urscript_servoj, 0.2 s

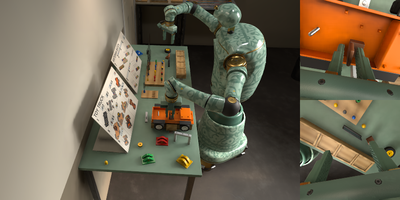R joints 123 50 -93 108 -116 121 -30, 484 -235 222, 1 -1 -100, 73 -68 1, 71. L joints 89 79 -74 109 125 -114 -22, 453 428 102, 0 0 -100, -100 -2 0, 22. Torso joints 231. Base. Camera 486 1338 1017, 6 -75 -66, -100 -8 0
servoj([2.1491, 0.8730, -1.6265, 1.8835, -2.0195, 2.1075, -0.5166]) # right
rq_move(91) # right
servoj([1.5603, 1.3782, -1.2985, 1.8979, 2.1900, -1.9848, -0.3858]) # left
rq_move(204) # left
set_torso([0.231])
set_base([0.000, 0.000, 0.0000])

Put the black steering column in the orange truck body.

servoj([2.1414, 0.8766, -1.6339, 1.8661, -2.0267, 2.1000, -0.5222]) # right
servoj([1.5835, 1.3762, -1.2921, 1.8959, 2.2240, -2.0238, -0.3648]) # left
set_base([0.000, 0.000, -0.0001])
